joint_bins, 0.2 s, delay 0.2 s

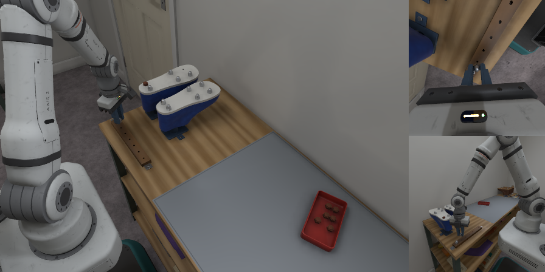R joints -49 28 122 0 30 -75, 352 330 65, 1 0 -100, -83 -55 0, 16. Torso joints 441. Base. Camera 148 -484 810, 40 55 -73, 82 -57 2

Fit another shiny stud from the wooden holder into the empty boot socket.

134 121 113 128 150 93 0 128 128 128 128
